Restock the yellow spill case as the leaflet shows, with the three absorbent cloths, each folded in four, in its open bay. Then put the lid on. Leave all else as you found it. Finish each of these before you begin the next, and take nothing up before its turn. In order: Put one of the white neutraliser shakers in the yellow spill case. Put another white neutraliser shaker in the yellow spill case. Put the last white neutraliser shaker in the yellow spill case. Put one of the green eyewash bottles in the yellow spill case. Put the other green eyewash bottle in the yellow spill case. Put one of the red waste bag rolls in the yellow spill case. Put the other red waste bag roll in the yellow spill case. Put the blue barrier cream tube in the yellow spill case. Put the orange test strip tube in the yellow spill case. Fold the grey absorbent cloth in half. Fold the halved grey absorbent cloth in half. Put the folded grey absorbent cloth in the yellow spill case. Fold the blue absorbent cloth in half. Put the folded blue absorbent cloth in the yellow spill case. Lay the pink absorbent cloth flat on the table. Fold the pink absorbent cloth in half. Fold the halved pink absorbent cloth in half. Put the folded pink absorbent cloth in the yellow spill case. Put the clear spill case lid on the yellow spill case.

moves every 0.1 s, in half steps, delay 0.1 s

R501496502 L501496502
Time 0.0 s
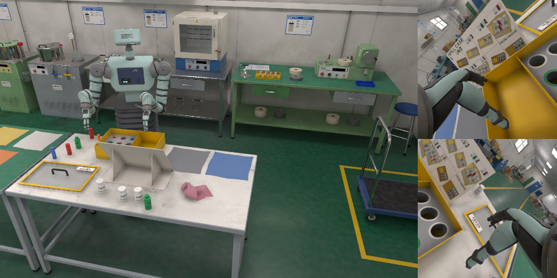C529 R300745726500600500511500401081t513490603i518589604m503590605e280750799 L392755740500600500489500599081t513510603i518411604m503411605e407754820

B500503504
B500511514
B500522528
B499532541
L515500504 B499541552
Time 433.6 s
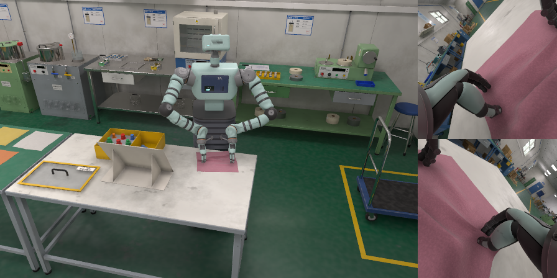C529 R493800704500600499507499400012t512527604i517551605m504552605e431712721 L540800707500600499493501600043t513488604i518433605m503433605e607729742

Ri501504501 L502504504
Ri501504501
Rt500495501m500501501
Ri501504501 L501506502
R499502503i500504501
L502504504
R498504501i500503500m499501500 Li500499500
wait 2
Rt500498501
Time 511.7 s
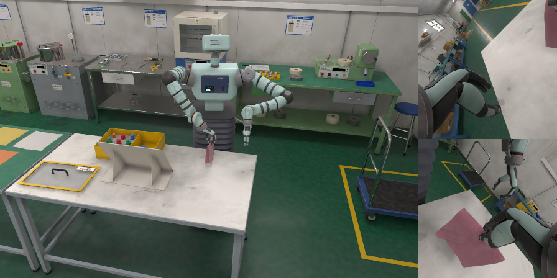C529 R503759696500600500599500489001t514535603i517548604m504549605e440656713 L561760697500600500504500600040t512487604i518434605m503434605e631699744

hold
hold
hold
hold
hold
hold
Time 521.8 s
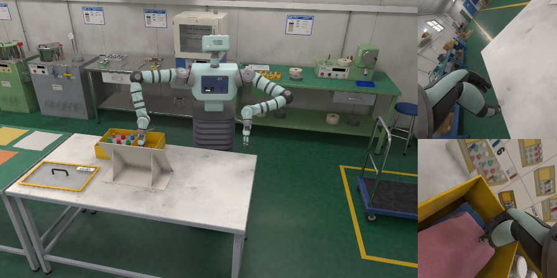C529 R387784716491596528483526405000t511532604i517544603m506547604e382671759 L560760697500600500504500600040t512487604i518434605m503434605e631699744

hold
R499500494
R498504487t506529485i499486494m498493497
R499496489t503508496i500501500m498502500
R500484496t502498500i500505502m498503502
R502478499t502490500i500512501m499509501e495492513
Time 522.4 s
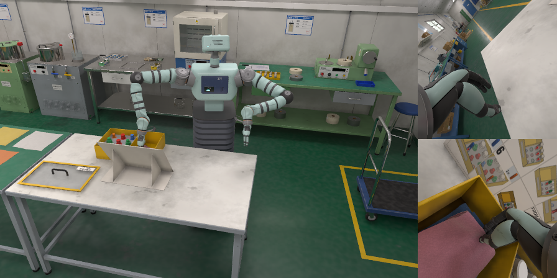C529 R387784713492596528483526405002t511532604i517546604m504548604e382671757 L560760697500600500504500600040t512487604i518434605m503434605e631699744

R503476501t502494501i500506501m500504502
R501474502498500501500t501490500i500509500m500507500
R501474502497500499500t500497500i500502500m500503500
R501474502496500497500t500493500i500506500m500507500
R501476502495500498500t500498500i500501500m500502500
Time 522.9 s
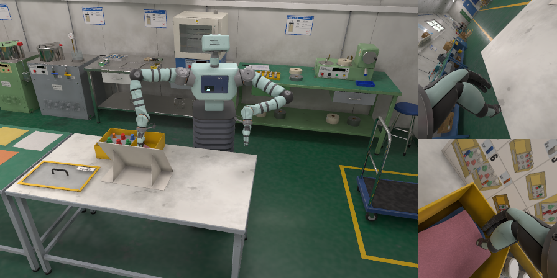C529 R387778713492596527483525405020t513523604i517556605m503556605e381668762 L560760697500600500504500600040t512487604i518434605m503434605e630699744

R502476504493500499500t500495500i500504500m500504500
R503476505492500497500t500498500i500502500m500501500
R503476507494500496500t500497500i500503500m500503500
R503476505494500496500
R504476505492500497500
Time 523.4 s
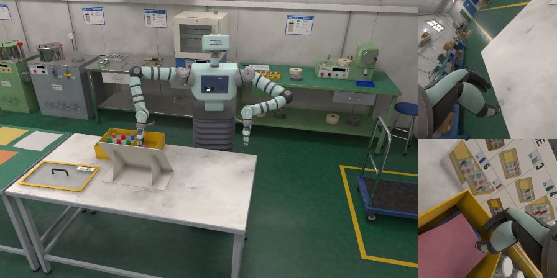C529 R387772714494598521483520403029t512519604i518560605m503560605e380665769 L560760697500600500504500600040t512487604i518434605m503434605e630699744

R505476506493502499500t500499500i500501500m500501500
R506476508495502498500t500499500
R505478506494500496500
R503486505
R502494504
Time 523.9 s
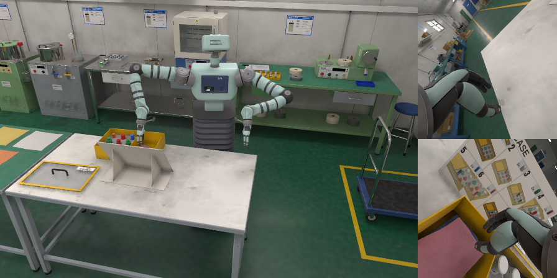C529 R388767715497599515483514402032t512517604i518562605m503562605e379662775 L560760697500600500504500600040t512487604i518434605m503434605e630699744

hold
hold
B499499500
B497495502
B495488504
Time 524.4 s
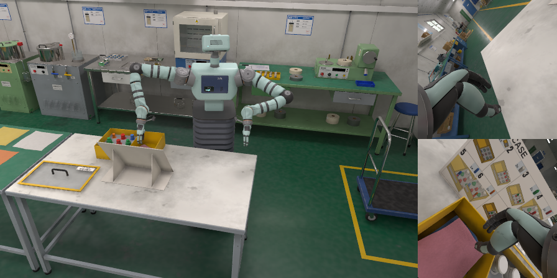C529 R388767715497599515483514402032t512517604i518562605m503562605e378662775 L560760697500600500503500600040t512487604i518434605m503434605e630699744

B492482505
B488477507
B486471509
B484465511
B481461512
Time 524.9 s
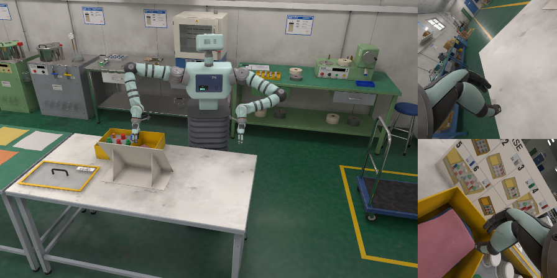C529 R376767718496599515486514402032t512517604i518562605m503562605e364662778 L549760706500600500500500600040t512487604i518434605m503434605e617699755

B479456513
B477452514
B475448516
B474444517
B472442518
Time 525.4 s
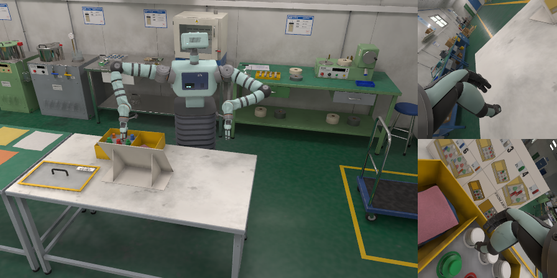C529 R353767723495599514492514401032t512517604i518562605m503562605e338662782 L526760721500600500495500600040t512487604i518434605m503434605e591699774

B471440519
B471438519
B471436519
B470436519
B470436520
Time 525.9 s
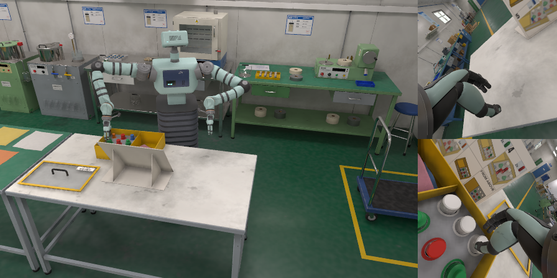C529 R323767727494599514500514401032t512517604i518562605m503562605e304662784 L496760738500600500487500599040t512487604i518434605m503434605e557699795

B470437520
B470438519
B471439518
B473442517
B474445517
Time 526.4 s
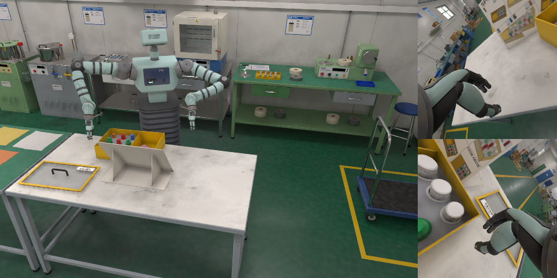C529 R293767729494599514507514401032t512517604i518562605m503562605e271662785 L465760753500600500480500598040t512487604i518434605m503434605e522699814

B475448516
B477452515
B480457513
B482461512
B484466510
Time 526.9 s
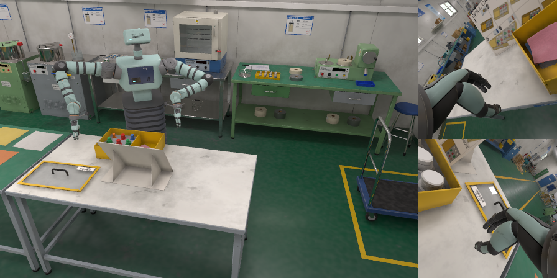C529 R271767729493599513512514402032t512517604i518562605m503562605e246662783 L441760762500600500474500597040t512487604i518434605m503434605e495699827

B486471509
B488477507
B491483505
B495489503
B498495502
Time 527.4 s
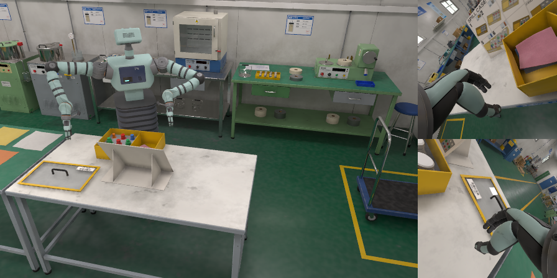C529 R261767729493599513515514402032t512517604i518562605m503562605e234662783 L430760766500600500472500596040t512487604i518434605m503434605e483698832

hold
hold
hold
hold
hold
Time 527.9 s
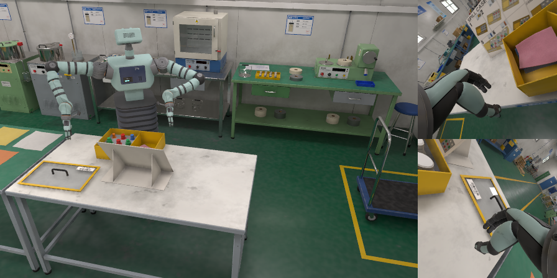C529 R262767728492599513515514402032t512517604i518562605m503562605e234662782 L431760766500600500472500596040t512487604i518434605m503434605e482699832

hold
hold
hold
R504492489498502501500 L508498503500504500500
R507488477497504499500t500499500i500501500m500501500 L513498505500508500500
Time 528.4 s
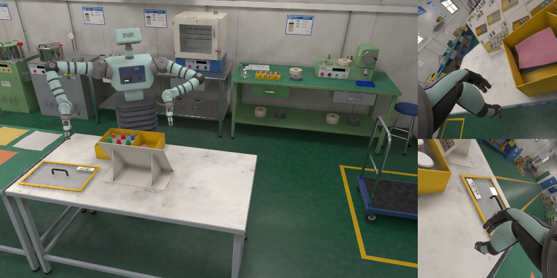C529 R261767727492599513514514402032t512517604i518562605m503562605e234662782 L431760766500600500473500596040t512487604i518434605m503434605e483698832

R509484463495508498500 L520498508500512500500
R508480447492510497500t500498500i500502500m500502500 L524498508500516500500
R508478434491512495500 L527498509498518501500
R511478426491514495500t500497500i500502500m500502500 L529498510498520501500
R509480422490514498500 L530498512500522500500
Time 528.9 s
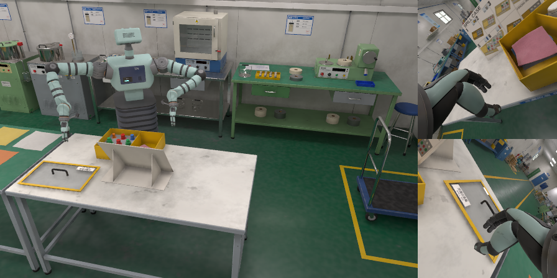C529 R264762711497600507504507400036t512515604i518564605m503564605e238664775 L437760768500600500489500599040t512487604i518434605m503434605e486692840

R507484423490514498500t500497500i500502500m500502500 L529498510500524500500
R506488424489516496500 L527500509500522500500
R503492423492514497500e537512451 L525504510500522500500
R500496422495512498500m500501500 L523508511501522502500
R499496420497510499500i500501500 L520510510501522502500
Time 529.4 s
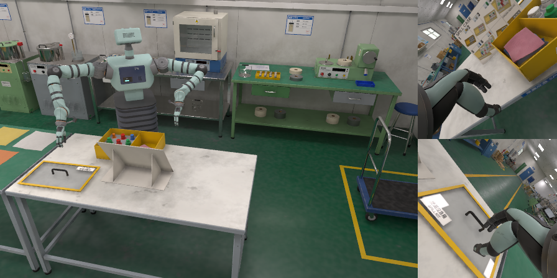C529 R266760689500600501491501400040t512513604i518565605m503566605e247667763 L444761770500600500511500599040t512487604i518434605m503434605e488685846

R499498420498508501500 L520514510500522500500
R497498419499508503500 L518518509500522500500
R496498427499508503500 L514518511500520500500
R497500437498508501500 L511514510500518500500
R495500453 L508510507500514500500
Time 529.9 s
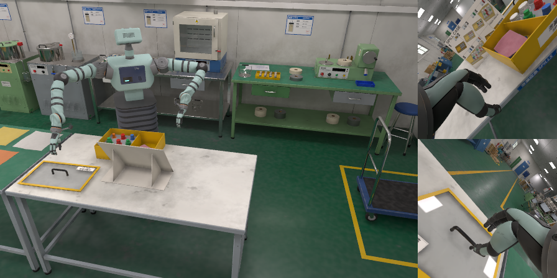C529 R266761667500600501483501401041t512513604i518566605m503566605e261674750 L449767772500600500530500595040t512487604i518434605m503434605e488683847

R495502471498502501500 L504506505500508500500
R496500487498502501500 L502502504500504500500
hold
hold
hold
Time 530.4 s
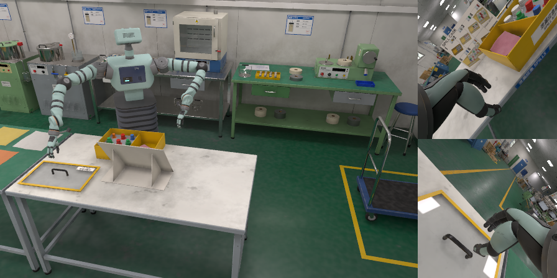C529 R265761663500600500482500402041t512513604i518566605m503566605e264679749 L450768773500600500534500594040t512487604i518434605m503434605e488682847

R501500502 L499500503
R501510502e489526505 L499508503e500516500
R500524504e477552511 L499524503e502536504
R497540504e477570511 L499540503e503554505
R498546501500500500500e482576509 L500546500e502562504
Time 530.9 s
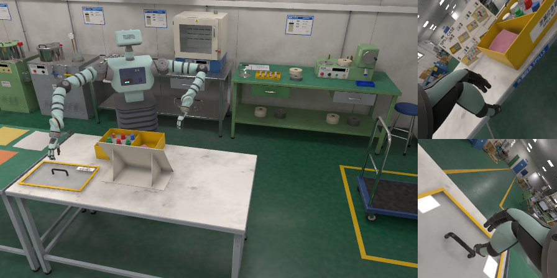C529 R265767663500600500482500402041t512513604i518566605m503566605e260688751 L450774773500600500534500594040t512487604i518434605m503434605e488689848

R501548502e484576508 L499548503e502562504
R501536502e484562508 L501538502e503552505
R499532503e486556507 L501534502e502548504
R499528503e486558507 L499530503e503546505
R499516503e482552509 L499520503e503538507
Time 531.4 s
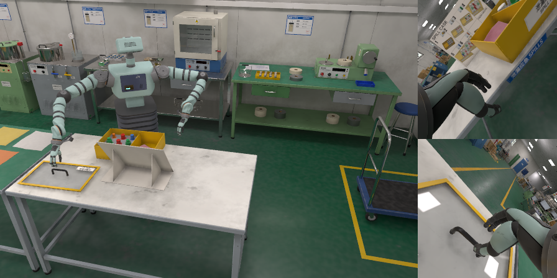C529 R265779663500600501482500402041t512513604i518566605m503566605e256706753 L450786773500600500534500594040t512487604i518434605m503434605e489704849

Re486534509 L501504502e501518506
R501494502
hold
hold
hold
